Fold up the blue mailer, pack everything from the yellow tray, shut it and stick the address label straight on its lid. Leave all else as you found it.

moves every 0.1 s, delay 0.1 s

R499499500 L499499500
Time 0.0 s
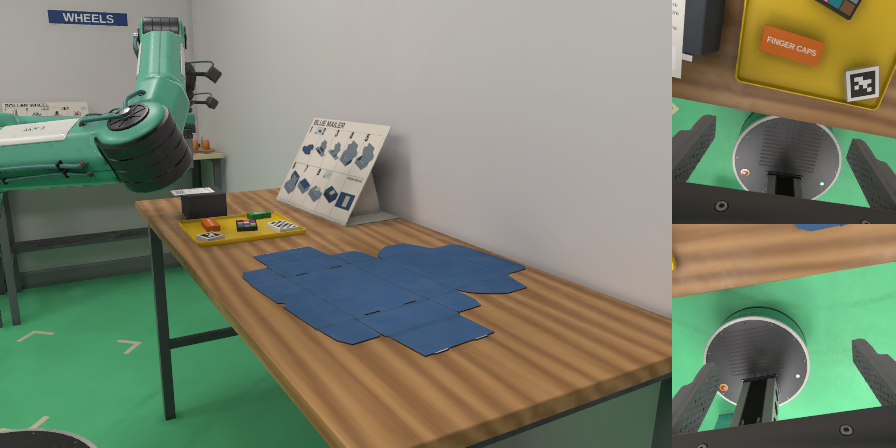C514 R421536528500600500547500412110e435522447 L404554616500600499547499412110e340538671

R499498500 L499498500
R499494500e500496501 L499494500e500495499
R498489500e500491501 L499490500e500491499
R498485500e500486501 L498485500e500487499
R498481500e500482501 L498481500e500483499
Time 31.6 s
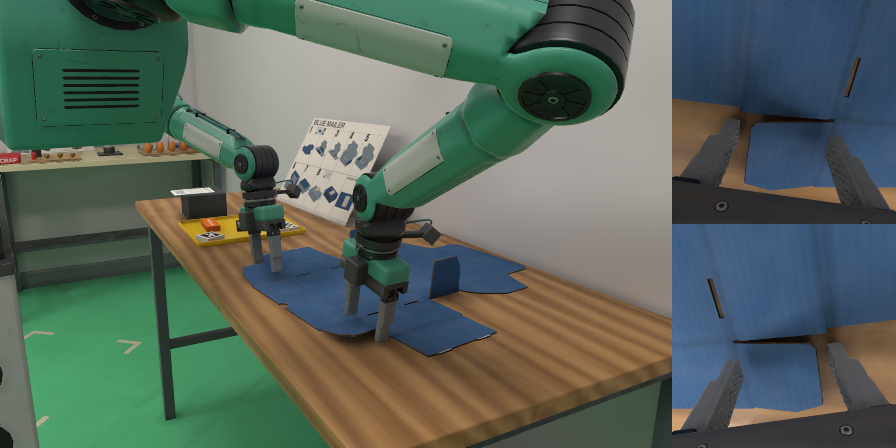C514 R513594463490598516554519418072e548495379 L467595532510598484554481418072e391513595

hold
R497499503501499501500 L502499494499500499500
R495497507503499502500 L505498489497499498500
R495490507507500505500 L505490490492499495500
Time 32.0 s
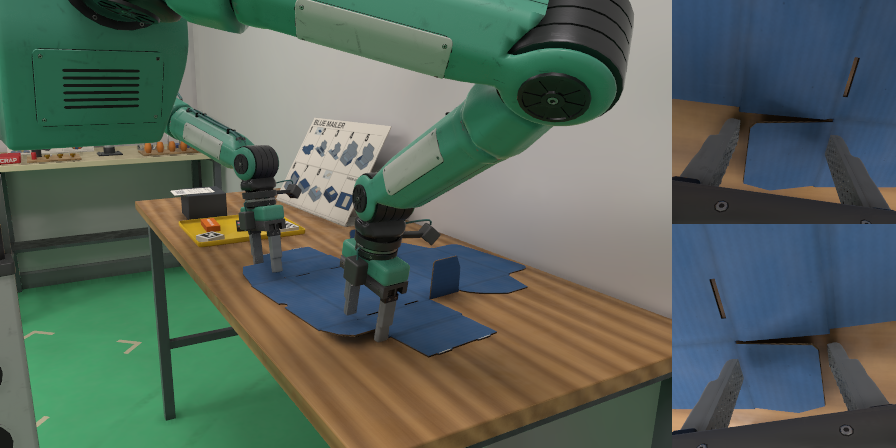C514 R513594463489598517555520419072e548495380 L467595531511598483554480418072e391513595

R496481505512500509500 L503481493488500492500e483489506
R494476507515500510500 L504476491486500490500e480487507
R493476509514500509500 L505476490486500490500
R492479510509500505500 L507479489491500494500
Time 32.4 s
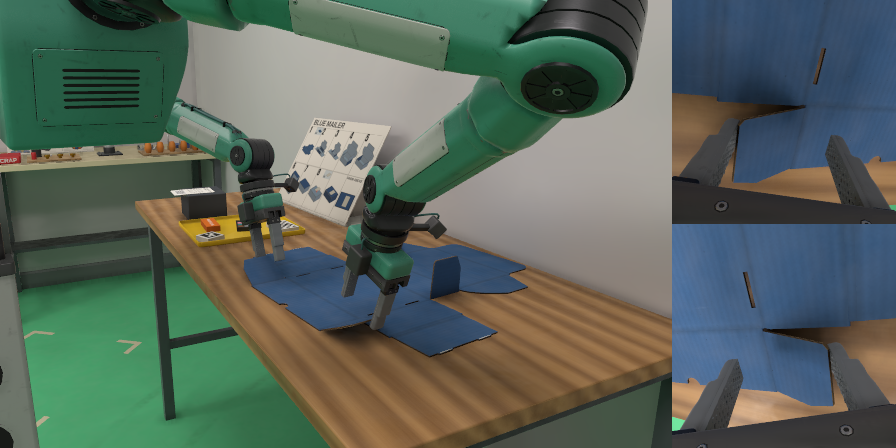C514 R511587466479593531552537423072e547492372 L469589528520593469552463423073e385510597

R491481513 L508481488
R489484517500500500500e506497517 L511484483500500500500
R486487519e507498525 L513487480501500501500
R484492521499500500500e506503527 L514492478
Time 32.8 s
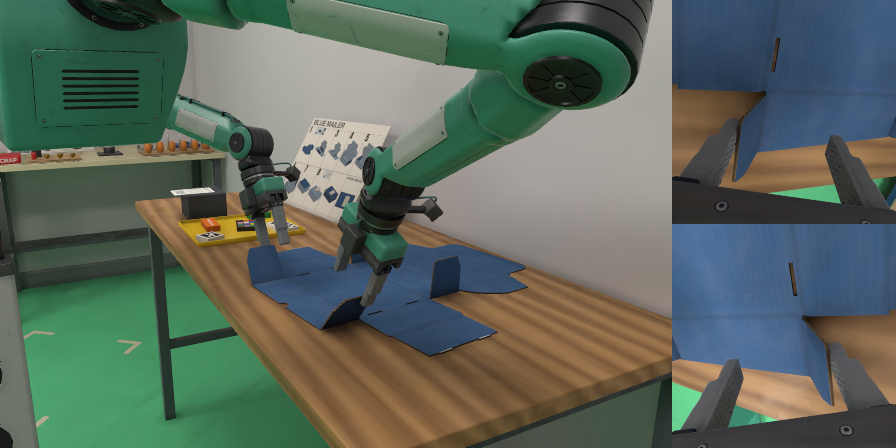C514 R507579473475589537550545426072e548490375 L474580521524590463550455426072e389510596

R484498521 L514498478501500500500
R485506520 L513506479
R487513517 L510513482
R491520511500500499500 L506520488
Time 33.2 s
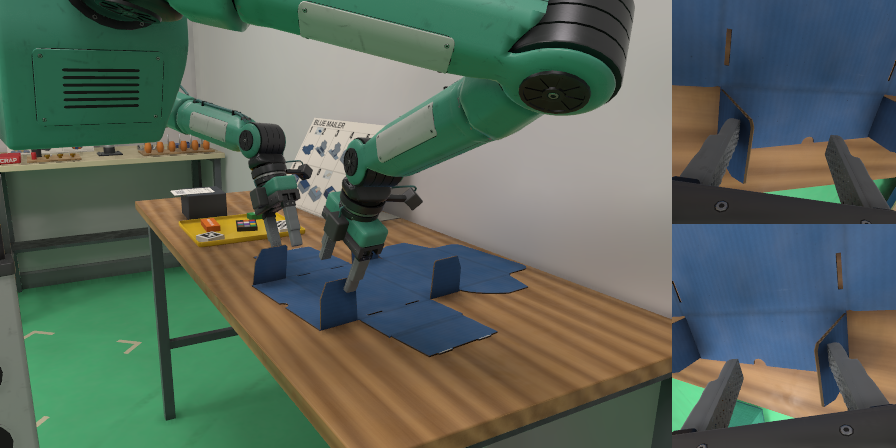C514 R502579481475590536550544425072e549494383 L479580513524590464550457425072e397514594

R495524505 L503524494501500500500
R497523501499500499500 L501523497
R498518500 L499518499e503505497
R499510499 L499510500500500500500
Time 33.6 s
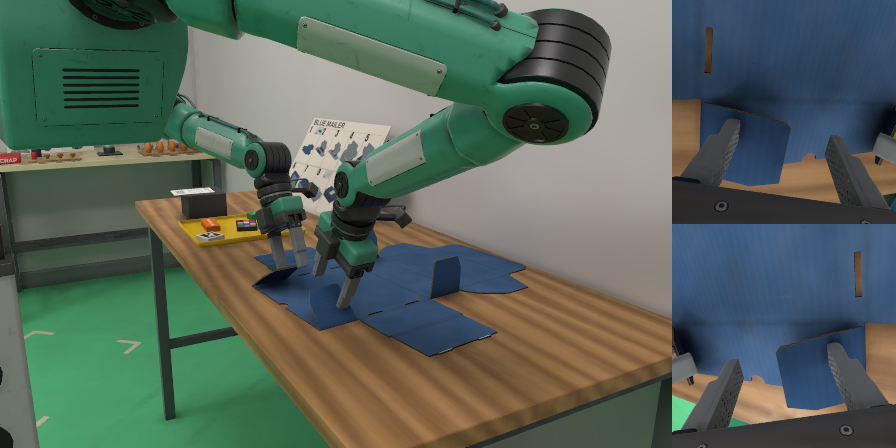C514 R499589484476591535551542425071e548502389 L481590509524590464550457425072e401520590

R500501499e501498503 L499502501501500501500
R502488497497500498500e504489504 L498489503503500502500
R505478494494500496500e506482506 L496478506506500504500
R511477492490500493500 L496476513510500506500
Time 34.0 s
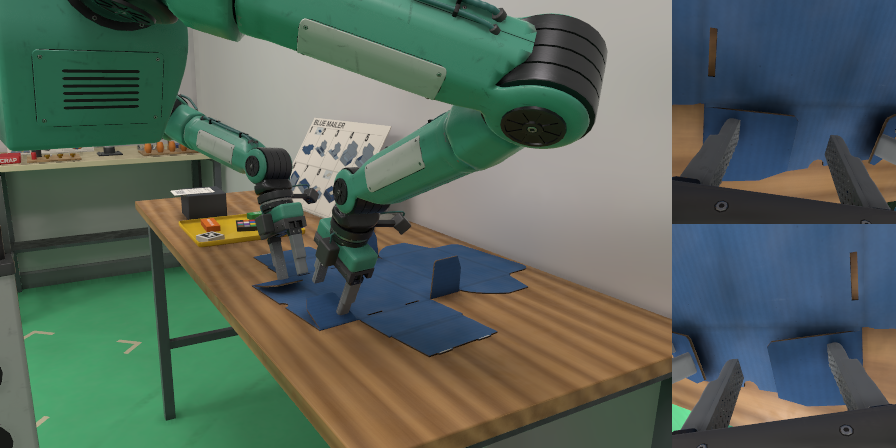C514 R500589484478591534551540424072e548500390 L481590510522592466551460424072e402519590

R519481491487500491503 L499481521513500508505
R532489495488500492500 L508489532512500508500
R544497498490500494510 L515497542510500507504
R547503488492500495500 L507502548507500505500
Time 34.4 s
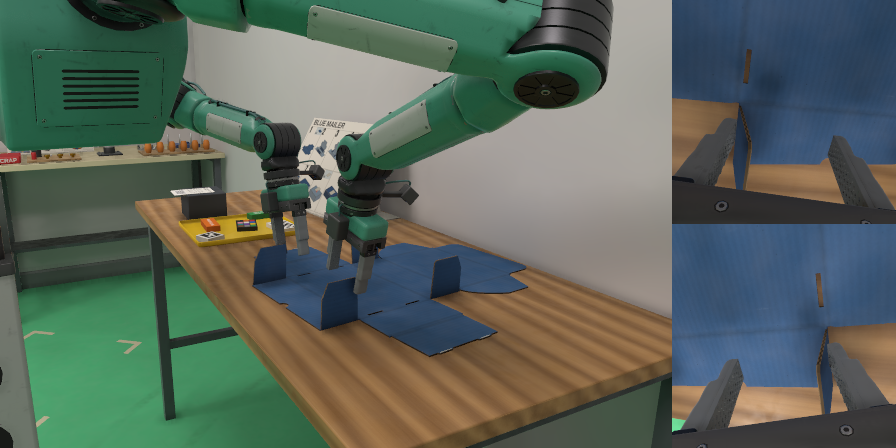C514 R511581481489598517555520419072e552490395 L482583522511598484555480419081e409511593

R546505475494500496515e501487483 L494504551506500504507
R543506468496499496500e500487475 L486505552505500503500
R543505467496500496507e498492476 L485505552505500503507
R543507467495500497500e498493480 L486506552505500503500
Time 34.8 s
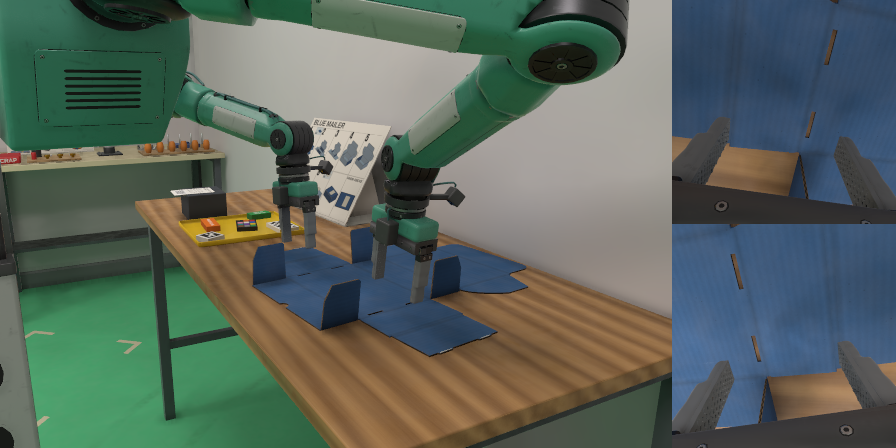C514 R529583472494599509556511418088e552485388 L481585542505599491555489417088e402507596

R541506471495500497500 L488506548504500503500
R526503482 L492504530
hold
L499499500501500500500
